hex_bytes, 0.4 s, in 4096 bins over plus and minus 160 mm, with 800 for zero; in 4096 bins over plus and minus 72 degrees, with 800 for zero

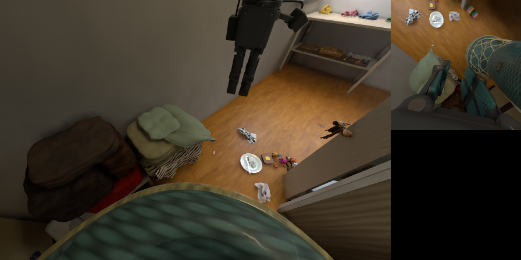R 113 178 306, 1 100 0, -34 0 -94, 34. Base. Head 15 50. Camera 1158, 0 77 64, 100 0 0

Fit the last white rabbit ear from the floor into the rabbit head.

800800800800800800B267247EE922800800
